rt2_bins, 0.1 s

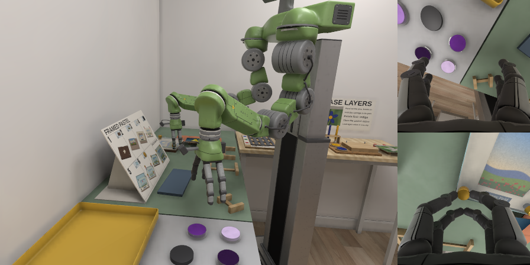R 451 -315 50, -8 0 -100, 0 -100 0, 20, tips 18 -18 146, 18 18 147, -18 6 143, -18 -7 143. L 411 393 139, 0 0 -100, 17 -98 0, 126, tips 18 74 147, 18 -74 147, -18 -74 147, -18 74 147. Base. Camera 549 1036 478, -16 -95 -26, -99 15 4

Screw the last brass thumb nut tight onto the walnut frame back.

0 129 131 127 129 127 87 245 128 128 128 128 128 128 128 128 128 128 128 128 128 128 128 128 128 128 0 128 128 128 128 128 128 128 128 128 128 128 128 128 128 128
